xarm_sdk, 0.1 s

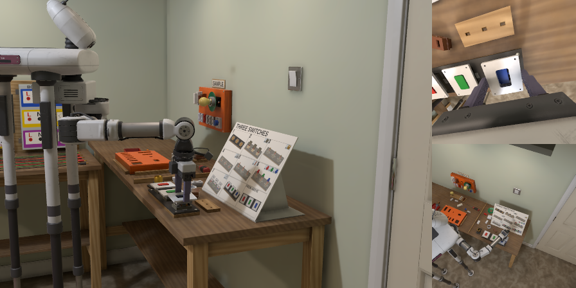R 601 -378 915, -3 8 -100, 34 -94 -9, 71. Base. Camera 612 -1899 1348, 6 98 -17, 100 -6 1
arm.set_servo_cartesian([600.7, -377.8, 915.1, -174.8, 0.1, 19.9])
arm.set_gripper_position(546)
base.move(0.0, 0.0, 0.0)

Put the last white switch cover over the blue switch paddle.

arm.set_servo_cartesian([600.2, -375.7, 913.3, -175.4, 0.1, 19.9])
arm.set_gripper_position(477)
